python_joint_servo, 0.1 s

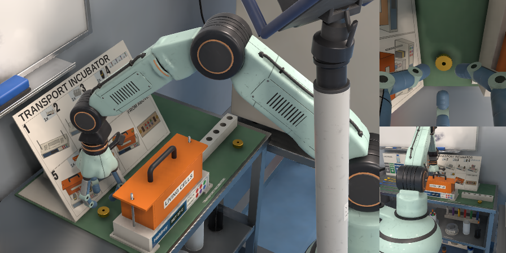R joints -25 40 84 -6 48 -132, 503 244 854, 1 0 -100, -94 34 -1, 38, tips 0 -27 147, 24 13 147, -24 14 147. Torso joints 243. Base. Camera -389 910 1884, 54 -59 -60, -74 -67 0
arm.servo_j([-0.438, 0.696, 1.458, -0.101, 0.837, -2.297])
arm.gripper.move(0.038)
arm.move_thumb(0.000, -0.027, 0.147)
arm.move_index(0.024, 0.013, 0.147)
arm.move_middle(-0.024, 0.014, 0.147)
torso.move(0.243)
base.move(0.000, 0.000, 0.000)

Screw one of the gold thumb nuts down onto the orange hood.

arm.servo_j([-0.430, 0.712, 1.463, -0.090, 0.818, -2.311])
